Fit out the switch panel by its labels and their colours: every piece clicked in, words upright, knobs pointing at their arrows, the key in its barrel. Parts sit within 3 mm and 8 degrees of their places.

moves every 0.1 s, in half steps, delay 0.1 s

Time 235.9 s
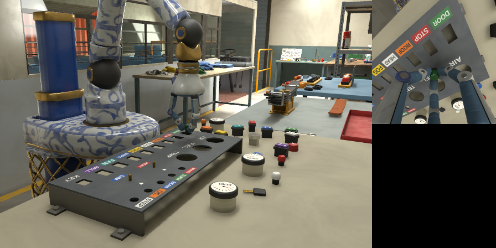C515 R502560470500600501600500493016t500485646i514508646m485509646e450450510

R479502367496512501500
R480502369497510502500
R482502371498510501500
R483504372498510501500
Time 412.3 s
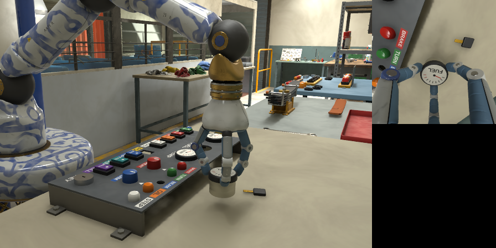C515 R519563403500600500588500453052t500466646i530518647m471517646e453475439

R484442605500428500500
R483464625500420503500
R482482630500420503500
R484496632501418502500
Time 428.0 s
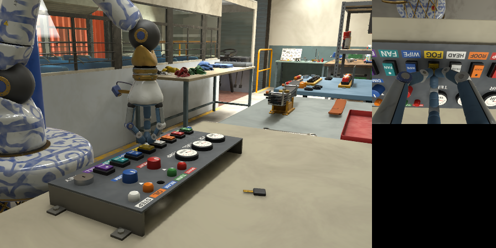C515 R476563449500600500584500554004t500489645i509505644m491505644e413448455

R500512500t500504499i495497498m505497498
R500520500t500500501i501500501m499501501
R500526500t500499500i500500501m500500501
R500530500t500501500i498499499m502498499
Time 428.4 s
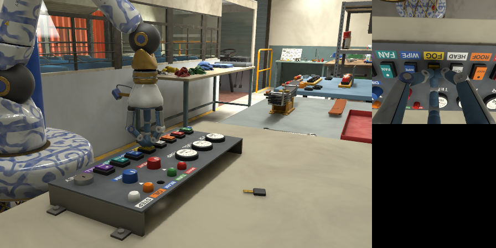C515 R475565449500600500584500554000t500492645i507504644m493504645e414448455

R500532500t500504499i494497497m506496497
Rt500505498i493496496m507496496
R501530502
hold
R502524503
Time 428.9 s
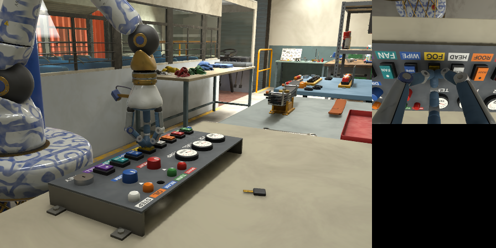C515 R475565449500600500584500554000t500493643i506504643m494504643e415448455

R504502509
R507478520
R516470550t500499500i499499499m502499499
R526476577t500491502i507504502m493504502
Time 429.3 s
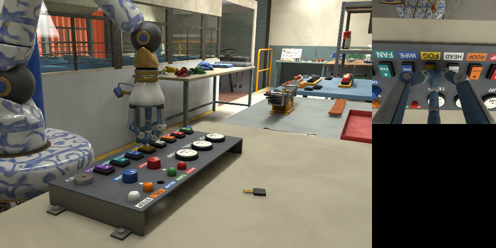C515 R476563452500600500584500554000t500492644i507504644m494504644e414448456

R535490600t500485503i513508503m487508503
R540494614t500487502m487508502
R539496620502498499500i508505501e535516542
R540498621
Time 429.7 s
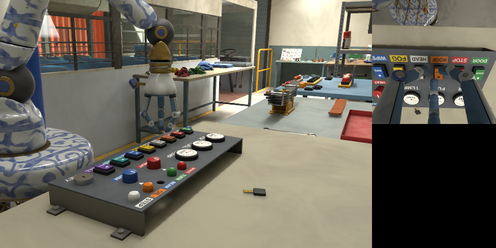C515 R484560474499600499584501554026t500478647i518510646m482511646e418450461

R540500621
R539500620
R539500620502498499500
R539502620
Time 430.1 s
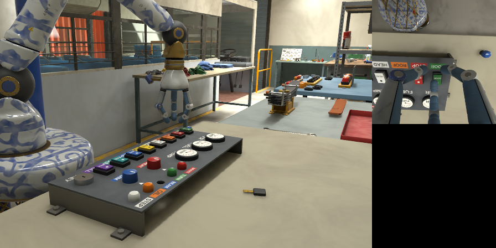C515 R492560500499600499583501555030t500477647i520512646m480512646e427455471

R540506619
R540512614502498499500
R533524602
R527534579
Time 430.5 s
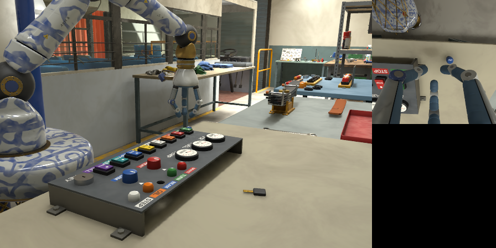C515 R500562525499600499583501556031t500477647i520512646m480512646e437465483

R518538546
R508536519
R502522503
R500508500
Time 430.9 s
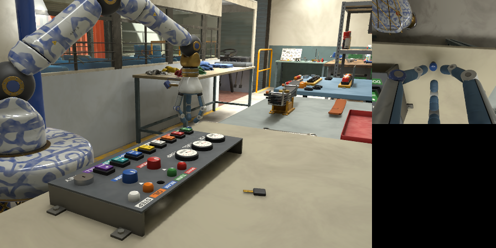C515 R503570534499600500583501556031t500477647i520512646m480512646e442473491

hold
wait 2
R499508498
R496518498
R496524498
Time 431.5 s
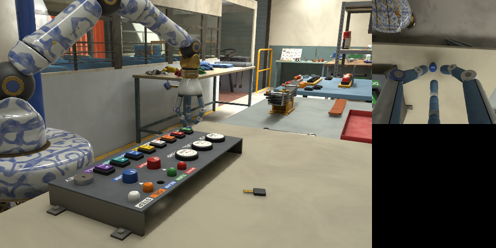C515 R503570534500600500583500556031t500477647i520512646m480512646e443474491

R499526498t500503500i498499500m501499500
R500522500t500505500i496498500m503498500
R500516500t500505500
Rt500505500i496498500m503498500
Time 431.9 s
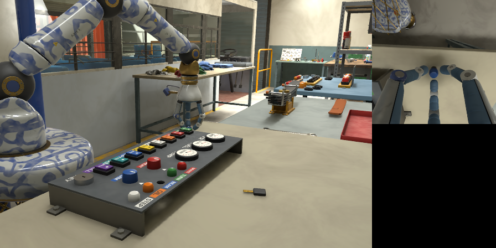C515 R502576534499600500583500556029t500478647i519511646m480512646e444475491

Rt500505500i496498500m504498500
Rt500505500i496498500
Rt500499500i496497500m499500500
R500498500t500501500i500499500m501499500
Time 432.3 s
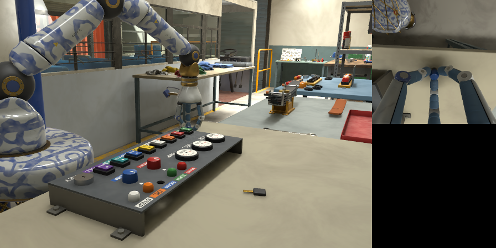C515 R502577534500600500583500556018t500484647i514509647m484510647e444475492

R500486500t500505498i496498498m505496498
R500468497t500509496i493496496m510494496
R498446484m509495496
R496430466
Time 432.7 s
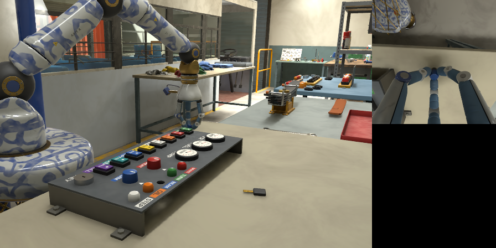C515 R502574534500600500583500556016t500485647i513508646m484510647e443474491

R492430437t500506498m508494496
R489442409t500506497i493496496
R488460390t500507497i492495496m509493495e461452449
R485476383498502501500t500508496i491495495m511493494e464458450
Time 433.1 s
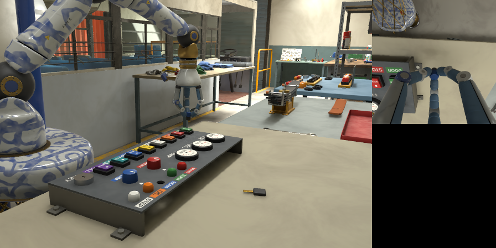C515 R501560521500600501583500556016t500486647i513508646m484510647e437464482

R485488378t500509496e470466448
R487496374i490495495
R488500376498502501500
R486500377m511492494
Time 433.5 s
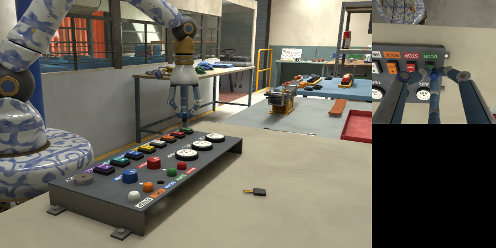C515 R498557499500600501583500556015t500486646i513507646m484510646e430456471

R485500376
R486498377
R486500377498502501500t500507497i492496496m509494495
R486500377t500508496m510493494
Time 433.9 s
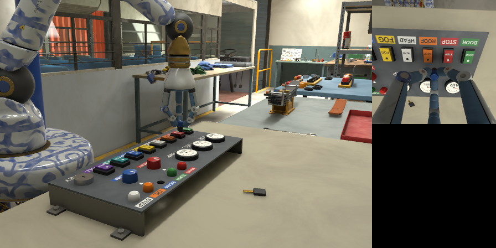C515 R495557469500600500583500555015t500486646i513508646m484510646e425453461

R486500377498502501500t500506497i494497497m508494496
R486498377t500507497i493496497m509494496
R485500376t500506497i494497497m508494496
R485500376500502500500
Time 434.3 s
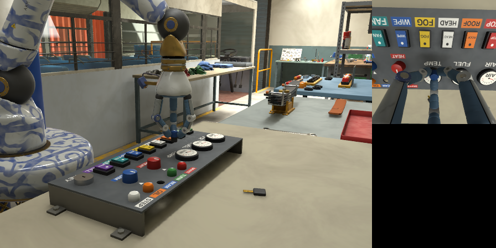C515 R492557442500600500584500554016t500486646i513508646m484510646e424452453

R486502377t500507497i493496496m509494495
R487506382t500506498i494497497m508494496
R487512396t500506497i493497497m509494496
R490518414t500508496i492496496m510493495
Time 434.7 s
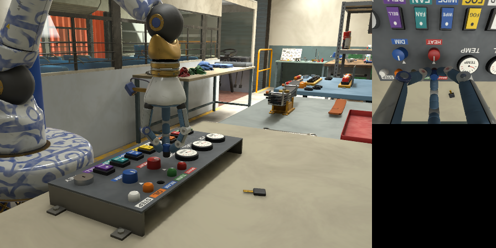C515 R490557419500600501585499553016t500486646i513508646m484510646e426453445

R493524446t500507497i493497497m509494496e523514484
R496528473t500506497i494497497m508494496
R499518491497502500500m509494496
hold
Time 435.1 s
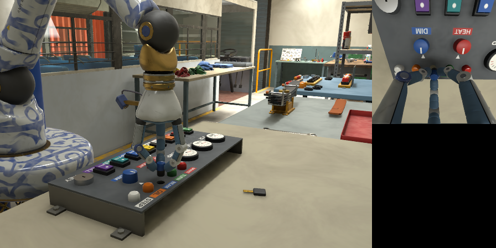C515 R488563403500600501585500553016t500486646i513508646m484510646e430456440

R500500500
hold
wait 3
R500504500
R500508500
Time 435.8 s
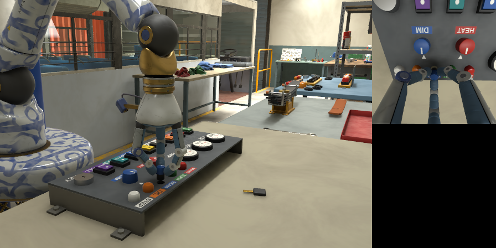C515 R488563403500600500585500552016t500486646i513508646m484510647e430457440

R500510500
R500510500
R498510501
R498508501
